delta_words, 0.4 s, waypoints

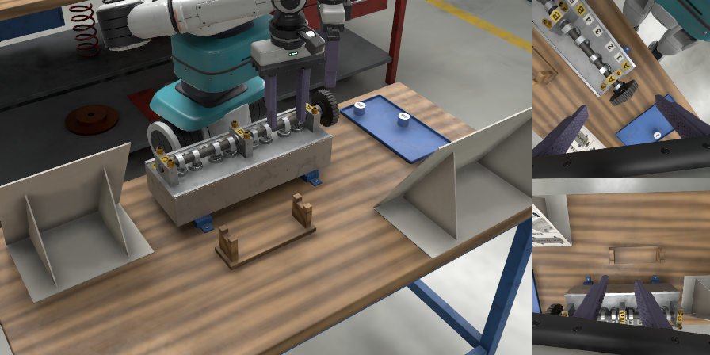R 40 707 1077, 0 100 0, -92 0 -39, 50. L 142 746 1351, 0 100 0, -3 0 100, 128. Base. Camera 995, 0 62 78, 100 0 0

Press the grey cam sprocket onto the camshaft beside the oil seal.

done
